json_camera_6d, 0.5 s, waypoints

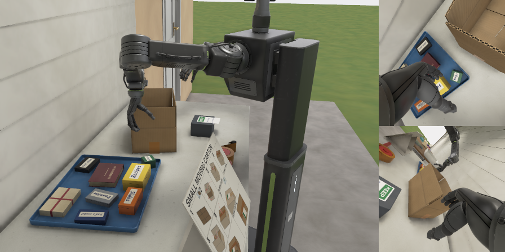R -4 -252 1848, -33 92 19, -47 1 -88, 70, tips 13 -2 104, 17 80 105, 4 81 105, -10 82 102, -23 82 89. L -184 -13 1395, 60 79 14, 79 -56 -24, 69, tips 12 2 105, 17 -81 106, 3 -81 105, -11 -81 102, -23 -80 90. Base. Camera 746, 1 -92 -40
{"right": {"position": [-0.004, -0.252, 1.848], "rotation": [0.818, 0.383, -0.429, -0.468, 0.011, -0.884], "gripper": 0.070, "thumb": [0.013, -0.002, 0.104], "index": [0.017, 0.080, 0.105], "middle": [0.004, 0.081, 0.105], "ring": [-0.010, 0.082, 0.102], "little": [-0.023, 0.082, 0.089]}, "left": {"position": [-0.184, -0.013, 1.395], "rotation": [0.110, -0.248, 0.962, 0.794, -0.561, -0.235], "gripper": 0.069, "thumb": [0.012, 0.002, 0.105], "index": [0.017, -0.081, 0.106], "middle": [0.003, -0.081, 0.105], "ring": [-0.011, -0.081, 0.102], "little": [-0.023, -0.080, 0.090]}, "base": [0.000, 0.000, 0.000]}

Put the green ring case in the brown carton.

{"right": {"position": [-0.004, -0.252, 1.848], "rotation": [0.818, 0.383, -0.429, -0.468, 0.011, -0.884], "gripper": 0.070, "thumb": [0.012, -0.002, 0.104], "index": [0.017, 0.080, 0.105], "middle": [0.004, 0.080, 0.105], "ring": [-0.011, 0.082, 0.102], "little": [-0.023, 0.082, 0.089]}, "left": {"position": [-0.184, 0.114, 1.444], "rotation": [-0.428, -0.273, 0.862, 0.827, -0.504, 0.251], "gripper": 0.070, "thumb": [0.013, 0.002, 0.105], "index": [0.017, -0.081, 0.106], "middle": [0.003, -0.081, 0.105], "ring": [-0.011, -0.082, 0.102], "little": [-0.024, -0.081, 0.089]}, "base": [0.000, 0.000, 0.000]}
